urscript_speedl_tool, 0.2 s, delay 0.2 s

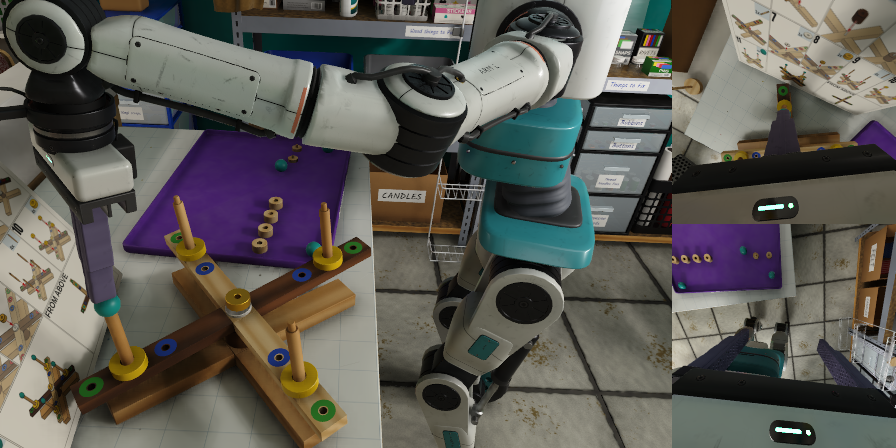R 163 221 1121, 0 100 0, 30 0 96, 128. L -232 381 420, -7 100 -5, -64 0 77, 0. Base. Camera 568, 2 57 82, 100 -3 0

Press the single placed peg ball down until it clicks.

speedl(in_tool([0.000, 0.000, 0.000, 0.00, 0.00, 0.00]), a=5) # right
rq_move(0) # right
speedl(in_tool([0.003, 0.001, 0.007, 0.00, 0.00, 0.00]), a=5) # left
rq_move(255) # left
set_base([0.000, 0.000, 0.00])
